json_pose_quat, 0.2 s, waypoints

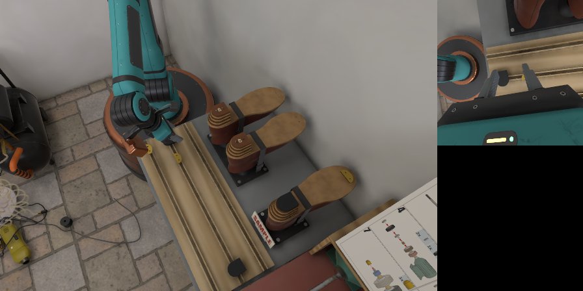R 459 -135 862, 5 46 -89, 99 -10 0, 51. Camera 982 -348 1707, -40 31 -86, 61 79 0
{"arm": {"position": [0.459, -0.135, 0.862], "rotation": [0.158, -0.721, -0.651, -0.177], "gripper": 0.051}}

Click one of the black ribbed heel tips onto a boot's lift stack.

{"arm": {"position": [0.427, -0.147, 0.823], "rotation": [0.158, -0.720, -0.654, -0.172]}}
